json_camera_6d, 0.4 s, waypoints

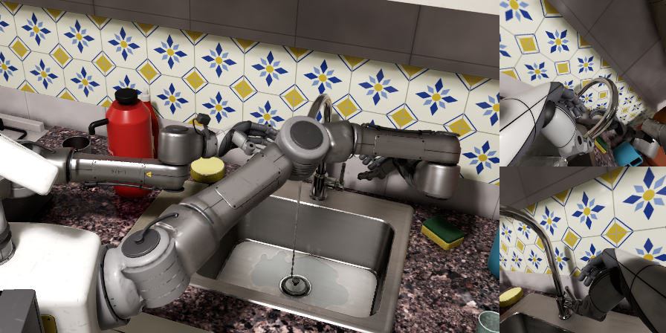R 282 2 1502, -70 30 65, 27 -73 63, 38, tips 14 25 134, 25 80 134, 6 79 135, -11 75 131. L 62 -43 1397, 93 37 -8, -28 52 -80, 51, tips 13 -19 134, 25 -87 136, 7 -87 135, -11 -84 131. Camera 1143, 3 -83 -55
{"right": {"position": [0.282, 0.002, 1.502], "rotation": [-0.661, -0.611, -0.435, 0.266, -0.733, 0.626], "gripper": 0.038, "thumb": [0.014, 0.025, 0.134], "index": [0.025, 0.080, 0.134], "middle": [0.006, 0.079, 0.135], "ring": [-0.011, 0.075, 0.131]}, "left": {"position": [0.062, -0.043, 1.397], "rotation": [0.254, -0.767, -0.590, -0.281, 0.525, -0.803], "gripper": 0.051, "thumb": [0.013, -0.019, 0.134], "index": [0.025, -0.087, 0.136], "middle": [0.007, -0.087, 0.135], "ring": [-0.011, -0.084, 0.131]}}

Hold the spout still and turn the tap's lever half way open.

{"right": {"position": [0.305, 0.004, 1.471], "rotation": [-0.660, -0.612, -0.435, 0.267, -0.733, 0.625], "gripper": 0.069, "thumb": [0.011, 0.007, 0.134], "index": [0.025, 0.094, 0.135], "middle": [0.006, 0.097, 0.135], "ring": [-0.011, 0.095, 0.132]}, "left": {"position": [0.028, -0.057, 1.400], "rotation": [0.261, -0.765, -0.588, -0.274, 0.526, -0.806], "gripper": 0.085, "thumb": [0.010, -0.001, 0.134], "index": [0.025, -0.105, 0.135], "middle": [0.007, -0.105, 0.135], "ring": [-0.011, -0.102, 0.131]}}
